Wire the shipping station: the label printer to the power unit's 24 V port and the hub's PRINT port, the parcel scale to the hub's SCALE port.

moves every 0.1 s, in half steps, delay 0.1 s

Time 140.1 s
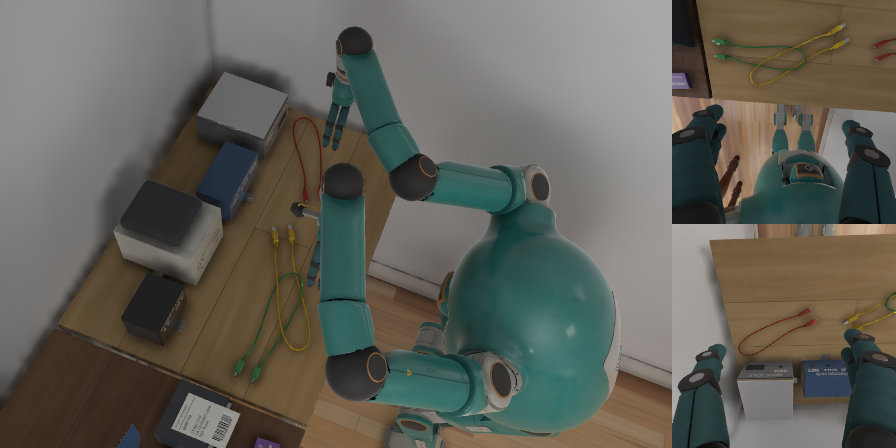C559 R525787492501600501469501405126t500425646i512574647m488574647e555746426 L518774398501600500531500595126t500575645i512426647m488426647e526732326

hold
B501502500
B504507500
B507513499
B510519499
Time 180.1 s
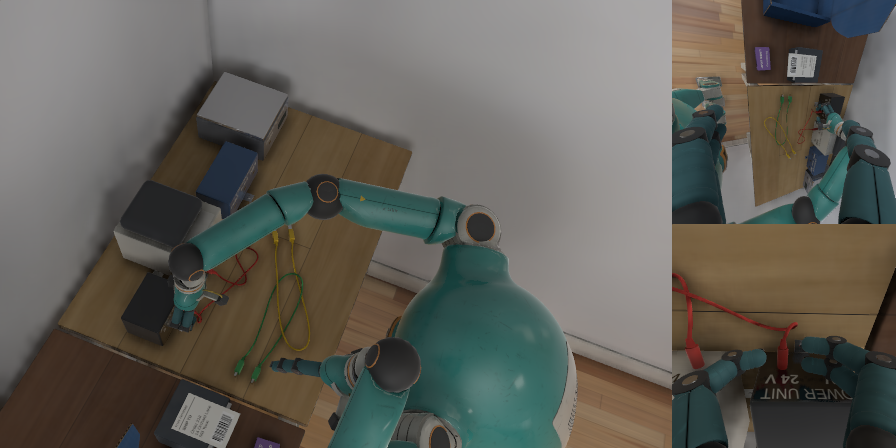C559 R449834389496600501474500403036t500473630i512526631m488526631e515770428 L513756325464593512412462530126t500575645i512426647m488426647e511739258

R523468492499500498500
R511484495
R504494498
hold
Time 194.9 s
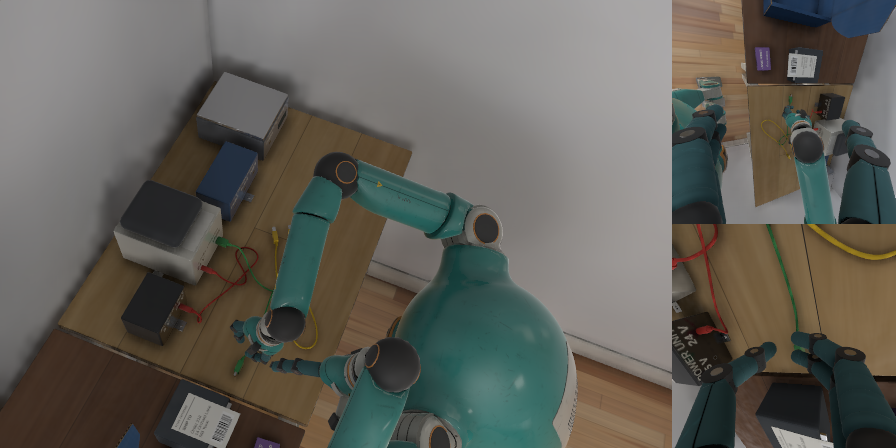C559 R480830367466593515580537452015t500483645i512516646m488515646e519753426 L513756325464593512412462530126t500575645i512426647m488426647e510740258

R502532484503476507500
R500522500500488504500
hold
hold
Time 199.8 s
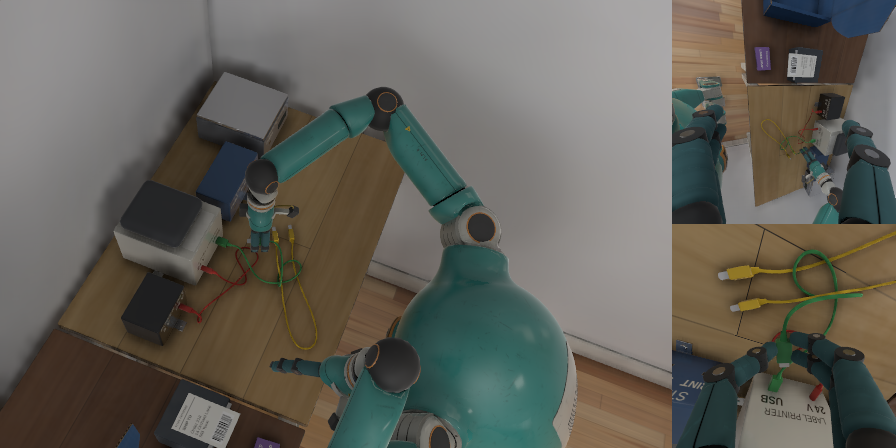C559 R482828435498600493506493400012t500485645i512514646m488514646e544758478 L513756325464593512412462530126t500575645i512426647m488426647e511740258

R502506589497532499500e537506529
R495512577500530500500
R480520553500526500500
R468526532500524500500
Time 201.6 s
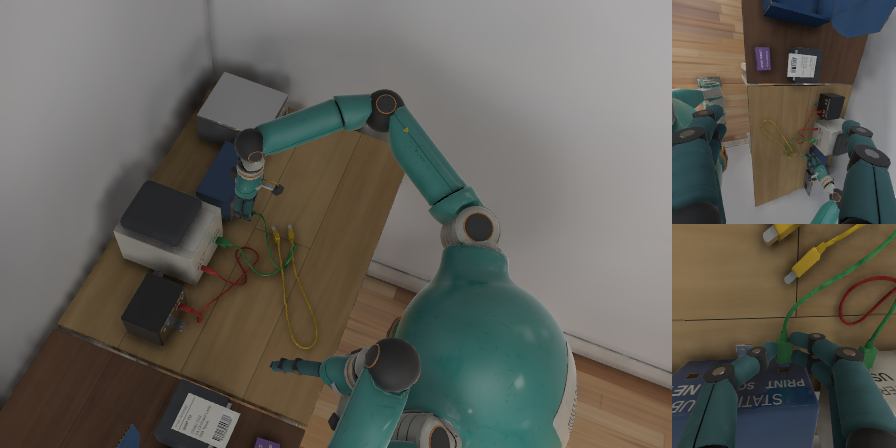C559 R474835458498600494471494405012t500485645i512514646m488514646e546764482 L513756325464593512412462530126t500575645i512426647m488426647e510740258

R491500504
R490500502
R490500502
Ri500486494m500488495
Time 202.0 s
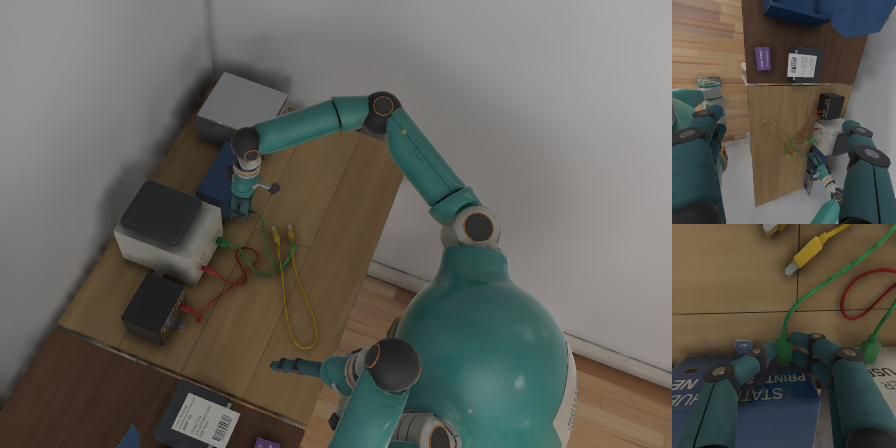C559 R472835458498600494471494405012t500485645i512514646m488514646e544765481 L513756325464593512412462530126t500575645i512426647m488426647e510740258

Rt500518492i500484493m500486494
Rt500520491i500483492m500484493
Rt500521490i500482492
R495500502
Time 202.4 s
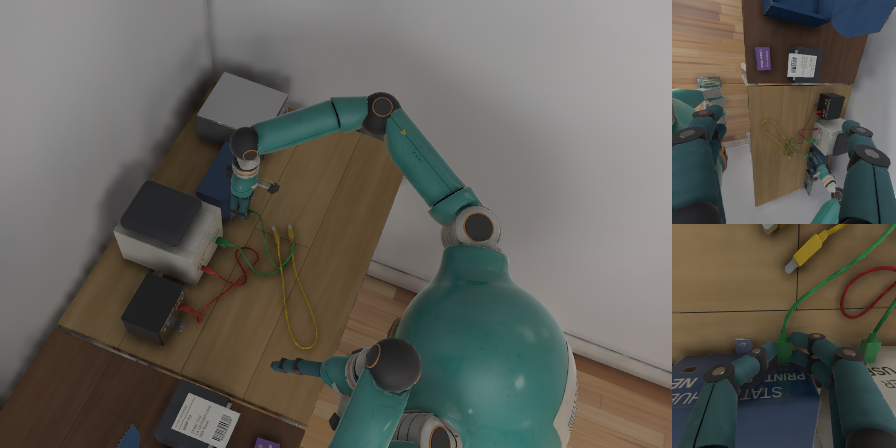C559 R472835458498600494471494405012t500485645i512514645m488514646e544765480 L513756325464593512412462530126t500575645i512426647m488426647e510740258

R489500505
R483500506
R479500507
R477500508
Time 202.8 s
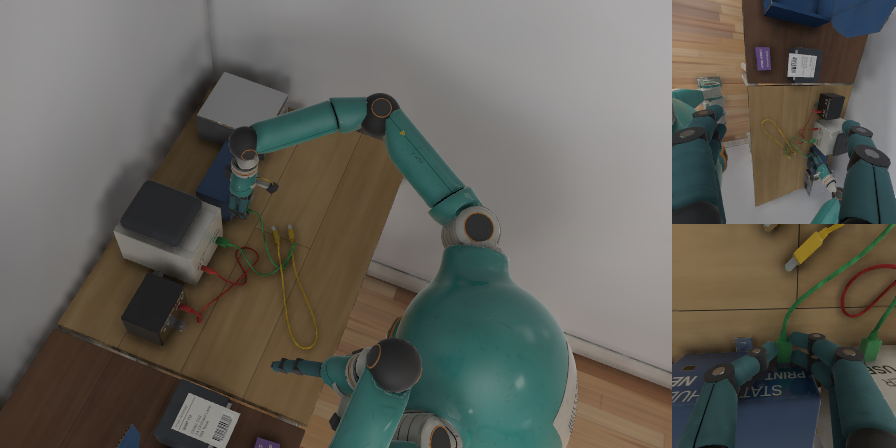C559 R471835459499600494471494405012t500485645i512514645m488514646e543765480 L513756325464593512412462530126t500575645i512426647m488426647e510740258

R481500506
Rt500523489i500485494
hold
hold
R495500502501500502500e499494498
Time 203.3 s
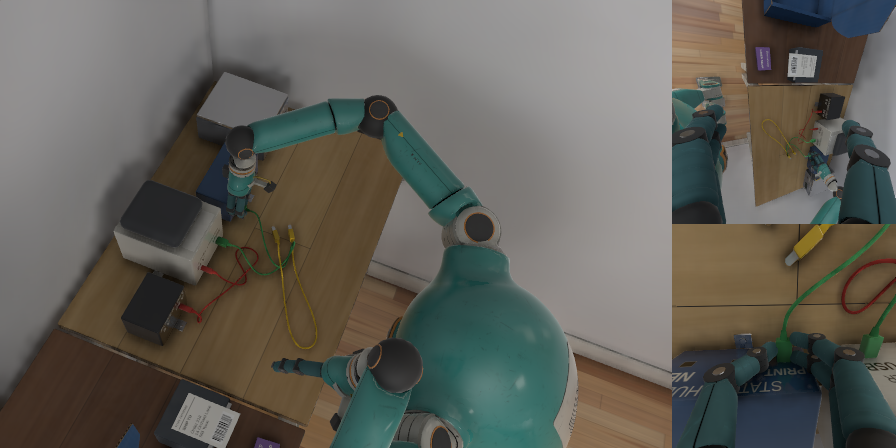C559 R470835459499600494471494405012t500485645i512514646m488514645e542766479 L513756325464593512412462530126t500575645i512426647m488426647e510740258

R504500498500500500500e505492502
R504500498e500494500
hold
Rt500520491i500486495m500486495
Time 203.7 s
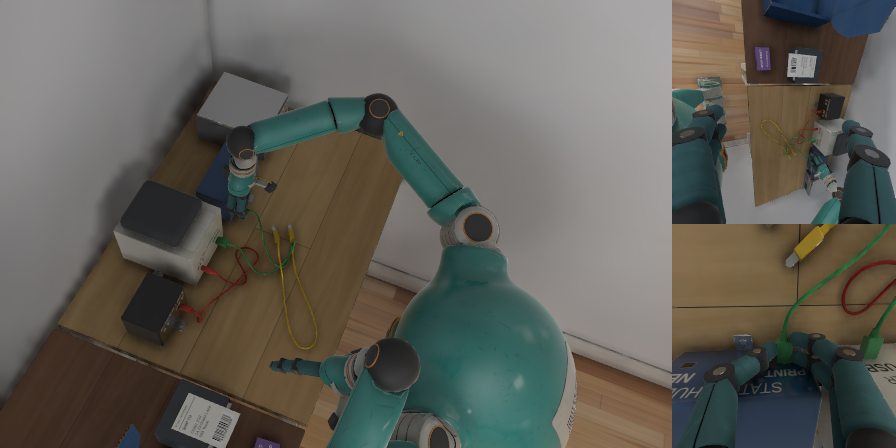C559 R470835459499600494471494404011t500485645i512514646m488514646e543765479 L512756325464593512412462530126t500575645i512426647m488426647e510740258

Rt500516493i500490496m500490496
Rt500513495i500491497m500491497
Rt500504498i500497499m500497499
Rt500499500i500501500m500501500
Rt500498500i500502500m500502500
Rt500497500i500503500m500503500
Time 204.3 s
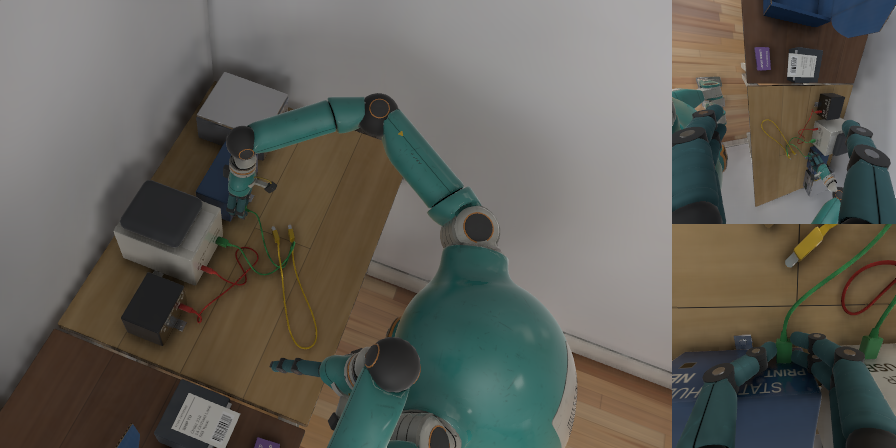C559 R470835459499600494471494405013t500484645i512515646m488515646e543765479 L513756325464593512412462530126t500575645i512426647m488426647e510740258

Rt500497500i500504500m500504500
Rt500495500i500504500m500505500
Ri500504501
hold
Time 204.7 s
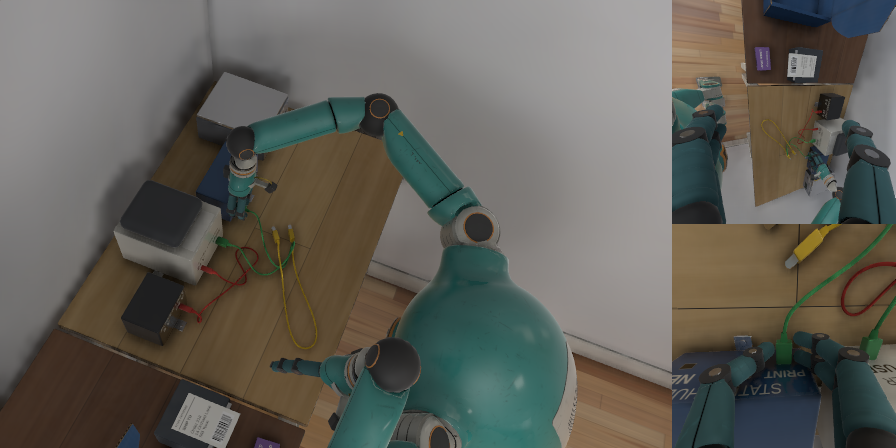C559 R470835459499600494471494404022t500480646i512519646m488519646e543765479 L513756325464593512412462530126t500575645i512426647m488426647e510740258

hold
Ri500501500
Rm500501501
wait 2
R510484498t500505500i500495500m500495500
R521468493498504501500m500494500
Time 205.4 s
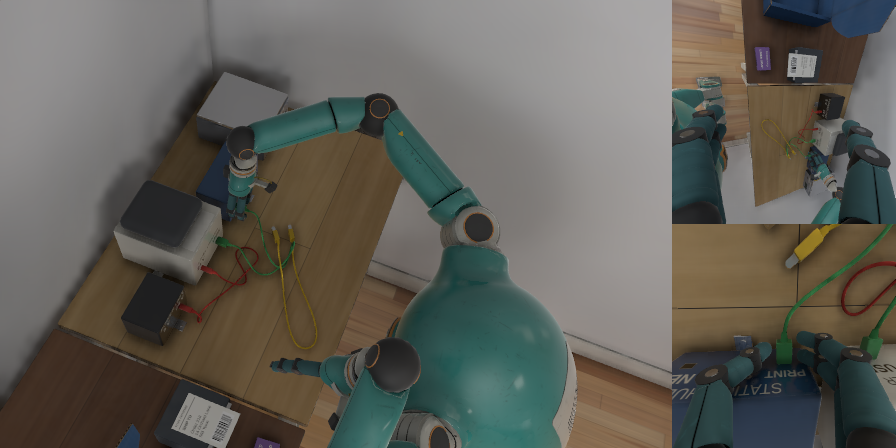C559 R471835459499600494471494404027t500477646i512522647m488522647e543765479 L513756325464593512412462530126t500575645i512426647m488426647e510740258

R540460486495518502500t500502500i500498500m500498500
R556464484489532505500t500506498i500495498m500495498
R565472480488540508500t500501500i500499500m500499500
R566484477487546510500t500505498i500496499m500495499
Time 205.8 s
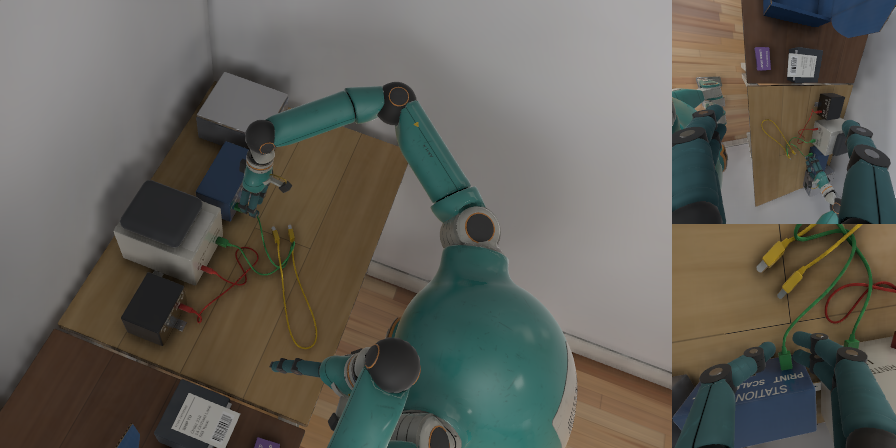C559 R480827456494599489456488411016t500483645i512517646m488517646e552760484 L513756325464593512412462530126t500575645i512426647m488426647e510740258

R565496478486552513500t500508497i500494498m500493498e581486534
R563508479487556515500t500499500i500500501m500500501
R562512477488556516500t500496502i500502501m500502501
R562516477488556516500
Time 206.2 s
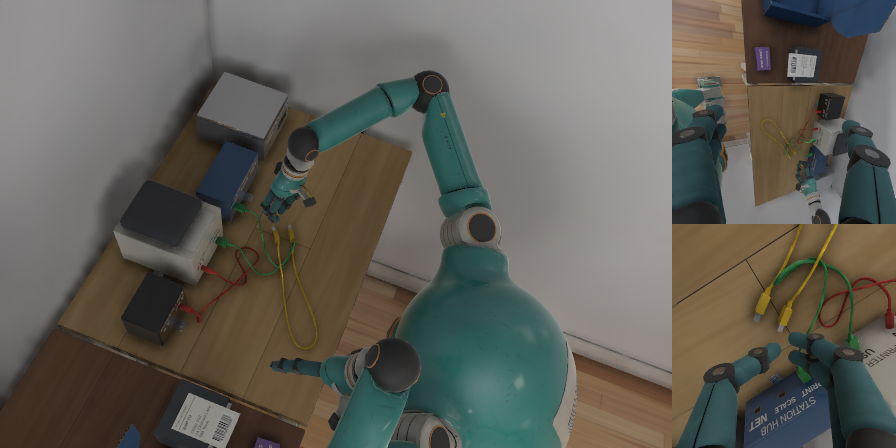C559 R494827451478597486427475436009t500487644i512514646m488513646e570758492 L513756325464593512412462530126t500575645i512426647m488426647e510740258

R558518478488556516500t500498501m500502500
R550522480489552514500
R531530486492540510500
R513536494497526508500
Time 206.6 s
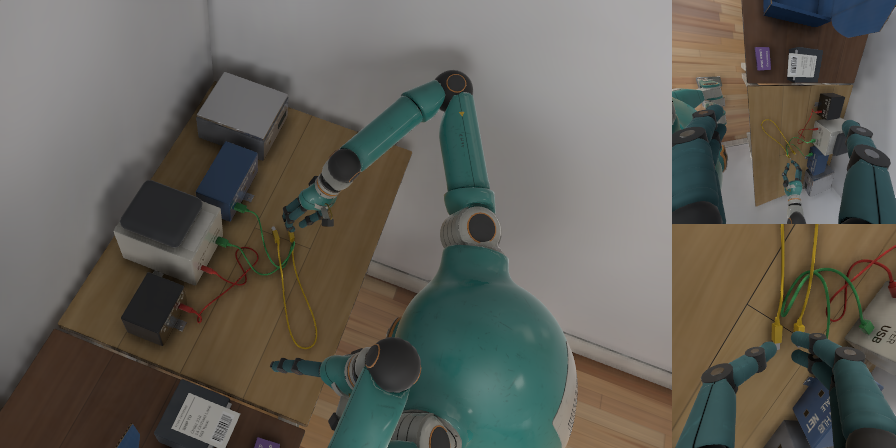C559 R505831446461592491413461471015t500483645i512516646m488516646e584760496 L513756325464593512412462530126t500575645i512426647m488426647e510740258

R504524498497514503500
R500508500498504501500
hold
hold
hold
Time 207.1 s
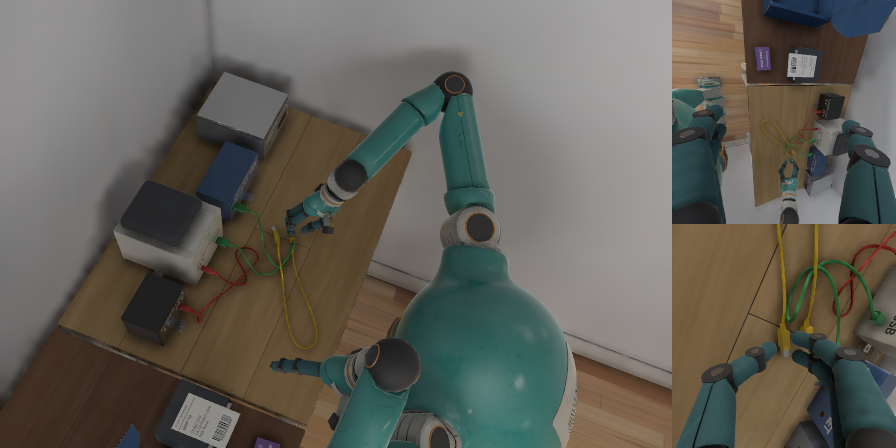C559 R505835446458591494412458479015t500483645i512516646m488516646e584761497 L513756325464593512412462530126t500575645i512426647m488426647e510740258

R496516502
R495530504
R497528503
R498520501
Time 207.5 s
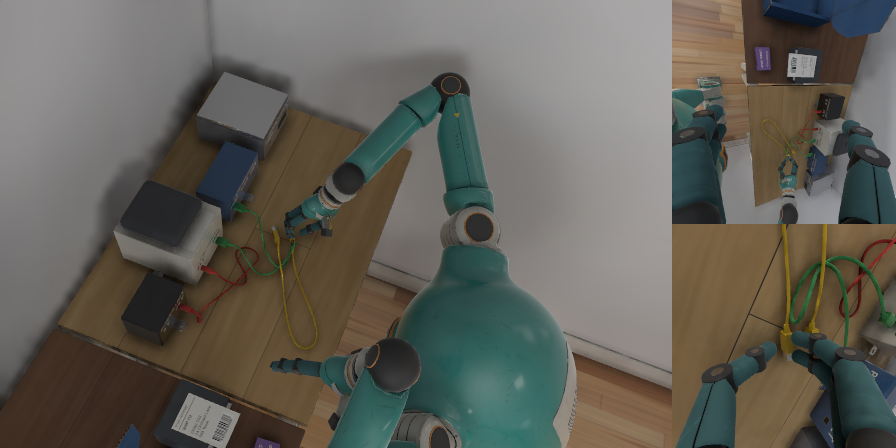C559 R505839446458591494412458479015t500483645i512516646m488516646e583762497 L513756325464593512412462530126t500575645i512426647m488426647e510740258

R495512498
R490508498
R486508498502500495500i500498500e473492493
R486508498502500490500m500498500
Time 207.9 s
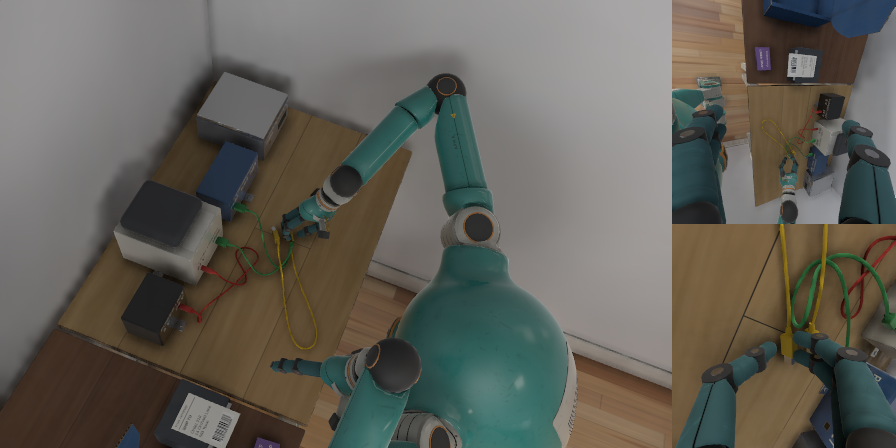C559 R503841446458590494412457479017t500483645i512518647m488517647e581763497 L513756325464593512412462530126t500575645i512426647m488426647e510740258

R488508497503500488500i500497500
R492508497503500483500
R493508499504500480500m500497500
R491508500505500478500t500498501i500497499
